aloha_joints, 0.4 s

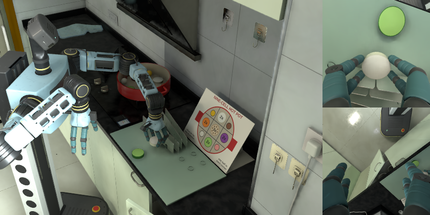R joints 144 74 -106 121 -58 112 142, 329 -293 338, 0 0 -100, 0 100 0, 112, tips 19 -66 131, 19 66 131, -19 66 131, -19 -66 131. L joints 84 21 -93 80 85 -83 26, 517 63 65, 1 0 -100, -84 55 -1, 46, tips 19 31 131, 19 -31 131, -19 -31 131, -19 32 131. Torso joints 686. Base. Camera 784 -1273 1213, -14 80 -58, 98 18 0
[1.462, 0.373, -1.625, 1.398, 1.481, -1.454, 0.456, 0.41, 0.019, 0.031, 0.131, 0.019, -0.031, 0.131, -0.019, -0.031, 0.131, -0.019, 0.032, 0.131, 2.517, 1.297, -1.858, 2.119, -1.010, 1.961, 2.470, 1.00, 0.019, -0.066, 0.131, 0.019, 0.066, 0.131, -0.019, 0.066, 0.131, -0.019, -0.066, 0.131, 0.686, 0.000, 0.000, 0.000]

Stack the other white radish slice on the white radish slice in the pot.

[1.556, 0.643, -1.543, 1.636, 1.557, -1.587, 0.370, 0.27, 0.019, 0.029, 0.130, 0.019, -0.028, 0.130, -0.019, -0.028, 0.130, -0.019, 0.029, 0.130, 2.517, 1.296, -1.858, 2.119, -1.010, 1.960, 2.471, 1.00, 0.019, -0.066, 0.131, 0.019, 0.066, 0.131, -0.019, 0.066, 0.131, -0.019, -0.066, 0.131, 0.686, 0.000, 0.000, 0.000]
